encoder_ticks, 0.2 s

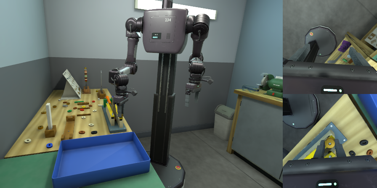R joints -4 4 -6 92 -55 -86 -31, 391 -146 883, 0 0 -100, 100 5 0, 27. L joints -47 -3 2 135 7 -88 59, 222 241 970, 0 0 -100, 93 -36 0, 110. Torso joints 929. Base. Camera 1185 283 1252, -90 -35 -26, -37 93 5
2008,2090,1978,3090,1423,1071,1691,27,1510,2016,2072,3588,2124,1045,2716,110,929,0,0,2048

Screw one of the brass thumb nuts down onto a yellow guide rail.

1990,2083,1974,3106,1514,1064,1792,0,1511,2016,2072,3588,2124,1045,2716,110,929,0,0,2048
